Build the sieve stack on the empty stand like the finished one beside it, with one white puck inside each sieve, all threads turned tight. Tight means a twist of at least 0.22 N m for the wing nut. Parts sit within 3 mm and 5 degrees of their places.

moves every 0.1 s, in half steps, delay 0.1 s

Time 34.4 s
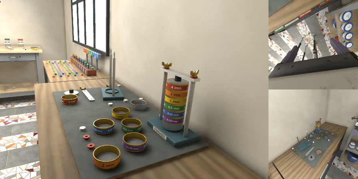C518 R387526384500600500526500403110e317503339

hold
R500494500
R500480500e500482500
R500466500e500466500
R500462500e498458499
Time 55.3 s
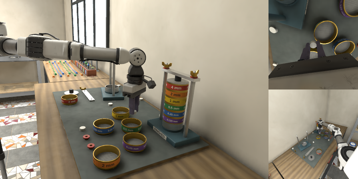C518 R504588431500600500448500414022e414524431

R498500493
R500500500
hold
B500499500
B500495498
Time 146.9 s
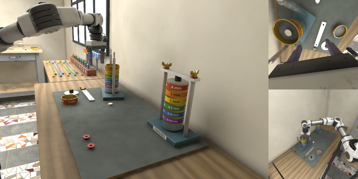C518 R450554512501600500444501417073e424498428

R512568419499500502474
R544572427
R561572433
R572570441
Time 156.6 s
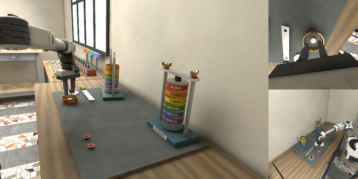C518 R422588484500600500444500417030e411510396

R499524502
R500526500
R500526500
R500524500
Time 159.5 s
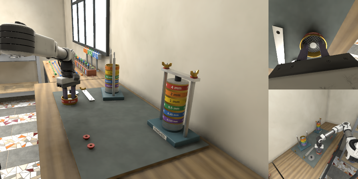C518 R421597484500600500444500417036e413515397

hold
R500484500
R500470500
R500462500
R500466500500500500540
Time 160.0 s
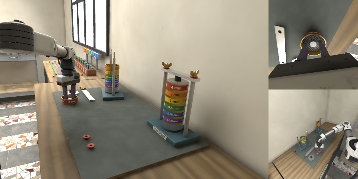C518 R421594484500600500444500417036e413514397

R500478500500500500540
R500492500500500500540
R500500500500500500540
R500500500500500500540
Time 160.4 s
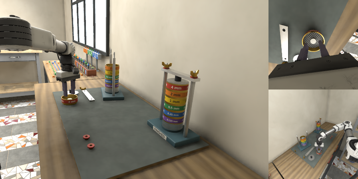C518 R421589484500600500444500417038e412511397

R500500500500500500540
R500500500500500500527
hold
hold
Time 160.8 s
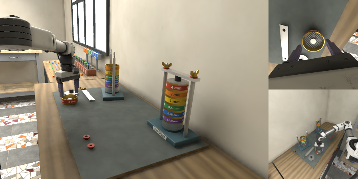C518 R421589484500600500444500417090e412511397

hold
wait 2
R501514498
R501530498
R500538500
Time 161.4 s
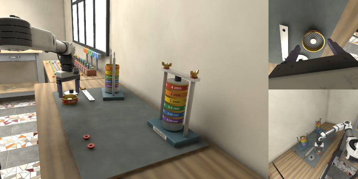C518 R421590484500600500444500417094e412512397

R500534500
R500522500
hold
hold
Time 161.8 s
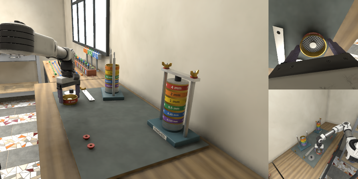C518 R421597484500600500444500417094e413515397

R500500500500500500460
R500500500500500500460
R500500500500500500460
R500500500500500500460
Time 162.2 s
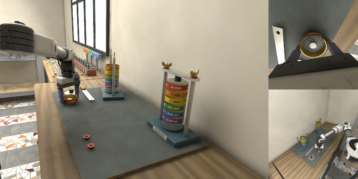C518 R421597484500600500444500417080e413515397

R500500500500500500490
R500500500500500500490
R500500500500500500490
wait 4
R500482500
R501460504
R507430515
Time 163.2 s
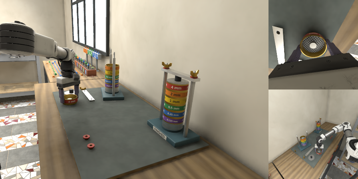C518 R421596484500600500444500417080e413514397

R516410527
R527402544
R532406558
R537410569
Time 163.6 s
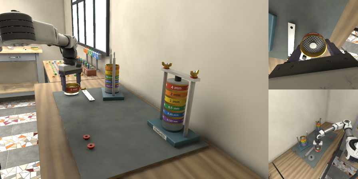C518 R423582488500600500444500417080e414506401

R540414570
R545416570
R551420570
R567430567
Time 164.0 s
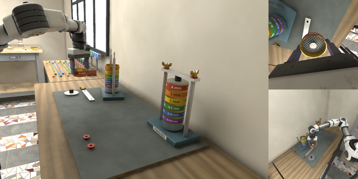C518 R433561503500600500444500417080e419499414

R583444560
R597464550
R606478541
R612490532
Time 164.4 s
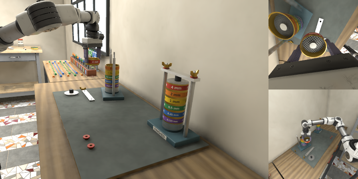C518 R449550516499600500444499417080e423497429

R607498526
R585502518
R555502512
R528502504
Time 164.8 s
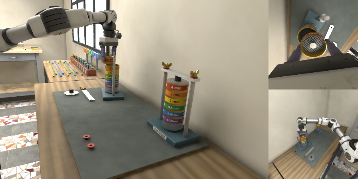C518 R468548521499600500444499417080e427500442

hold
hold
R500500500
hold
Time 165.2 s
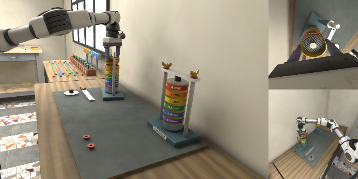C518 R473549522500600500444500417080e428501444

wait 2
R500504500
R499510502
R500516500
R500516500
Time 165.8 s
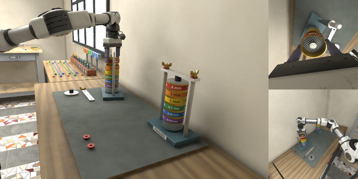C518 R473550522500600500444500417080e428501444

R500514500
R500512500
hold
R500502500
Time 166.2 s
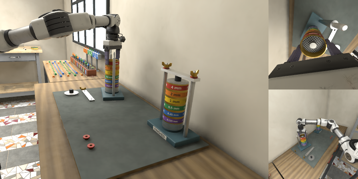C518 R473553522500600500444500417080e428502444

hold
hold
R500500500500500500512
hold
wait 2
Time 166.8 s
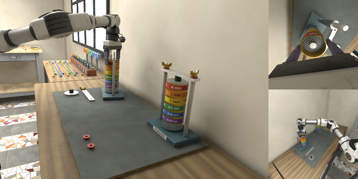C518 R473553522500600500444500417087e428503444

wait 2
R500486500
R500470500
R494458500
R486460497
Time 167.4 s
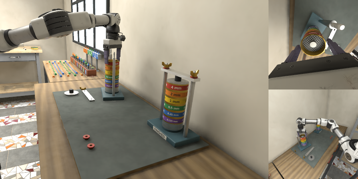C518 R473550522500600500444500417092e428501444

R469472491
R452490487
R425504483
R407514481500500500493
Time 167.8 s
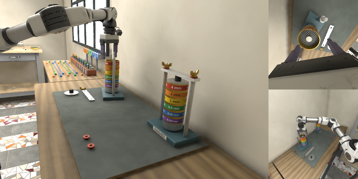C518 R467544520500600500444500417092e426498441

R398528482
R399540485500500500483
R406558489499500502500
R415570493499500502490
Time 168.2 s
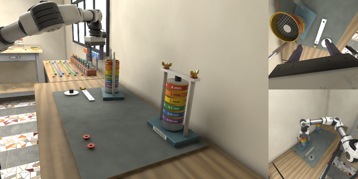C518 R447549517501600500444501417075e424497430

R424580498
R428586499499500502489
R431588503
R431586503502500501490
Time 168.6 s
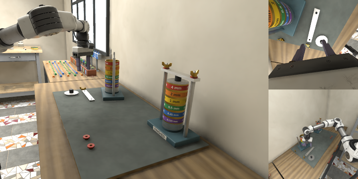C518 R433563517501600500444500417058e424501427

R434584501
R438578501500500500496
R452560502
R470538502
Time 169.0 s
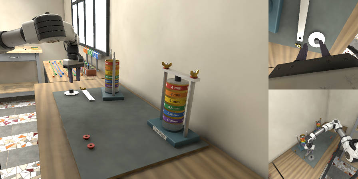C518 R419580517500600500444501417040e427507429

R485518499
hold
hold
hold
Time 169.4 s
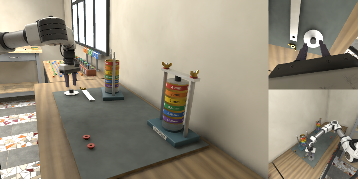C518 R413588517500600500444500417040e428509431

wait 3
R500510500
R500520500
R500532500
R500536500
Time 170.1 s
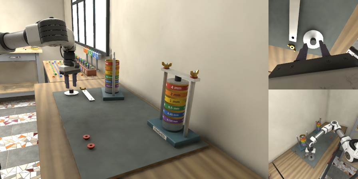C518 R413589517500600500444500417040e428510431

R500534500
R500526500
R500514500
hold
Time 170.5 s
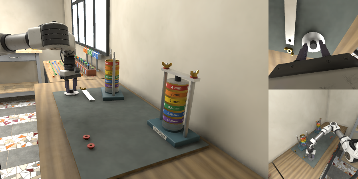C518 R413596517500600500444500417040e429513432

hold
R500500500500500500460
hold
hold
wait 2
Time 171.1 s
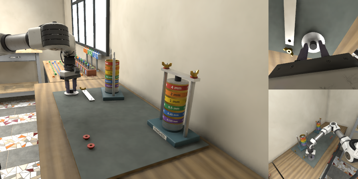C518 R413597517500600500444500417029e429513432

hold
hold
hold
R500482500
R503462499
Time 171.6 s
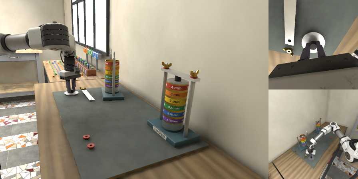C518 R413597517500600500444500417022e429513432

R511430498
R522406497
R537392498
R548394496
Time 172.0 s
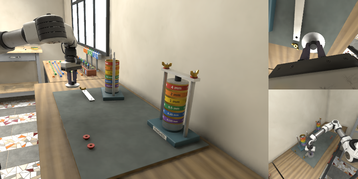C518 R416581517500600500444500417023e427507429

R555396495
R560398494e490482486
R563400495e499502496
R571406498e501496504
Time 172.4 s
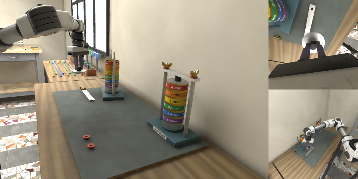C518 R428560516500600500444500417023e424500426

R582420502e498484516
R595434509e501482528
R605454517
R611472521
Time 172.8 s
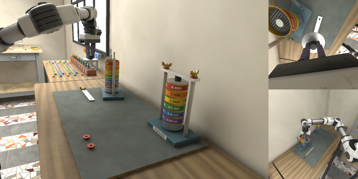C518 R446544516500600500444500417023e424498429

R613490524
R608498524501500498500
R584502520
R557502514
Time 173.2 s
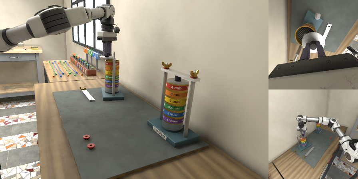C518 R468541521499600500444499417023e427499441

R527502508
R509500503
hold
R500500500
hold
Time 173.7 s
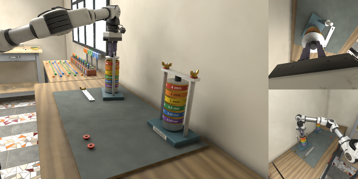C518 R473542522500600500444500417023e428500446

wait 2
R500506500
R500512500
R500516500
R500516500
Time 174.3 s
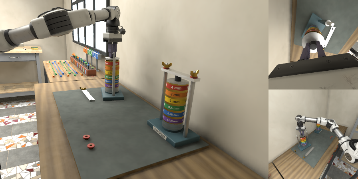C518 R473543522500600500444500417023e428501445

R500514500
R500512500
hold
hold
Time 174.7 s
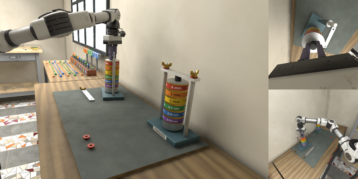C518 R473546522500600500444500417023e428502445

R500502500500500500515
hold
hold
hold
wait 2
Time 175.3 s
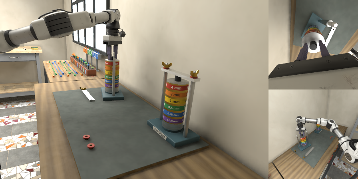C518 R473546522500600500444500417038e428503445

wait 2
R500486500
R498472499
R490466498
R478472496
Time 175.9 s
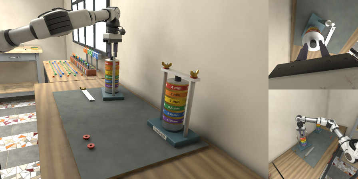C518 R472543522500600500444500417038e428501445

R459484489
R440496484
R418512479500504500500
R406528477500508500503
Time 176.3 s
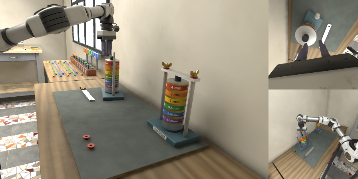C518 R463540520500600500444500417038e426499440

R413552477499516502500
R427574480501522503500
R449594483501528503500
R465602485499530502500
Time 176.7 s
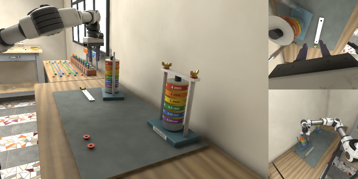C518 R446552515500600500434500425041e425500429

R476606489499532502500
R480606491500532500503
R482604491500532500500
R484598490500528500500
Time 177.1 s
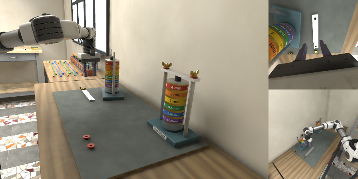C518 R442571514500600500420500439044e426507425

R488574493500522500500
R491548495502514501500
R496522499
R499508497500502500500
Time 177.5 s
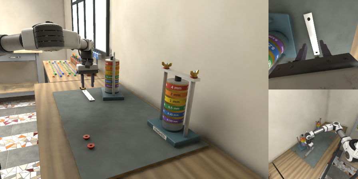C518 R439587512500600500411500454044e427514424

hold
hold
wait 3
R500514500
R499530502
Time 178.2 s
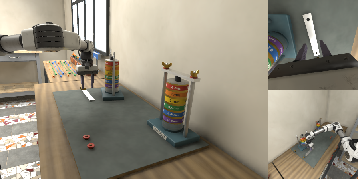C518 R439588512500600500411500454044e427514423

R499544502
R502548501
R500544500
R500534500
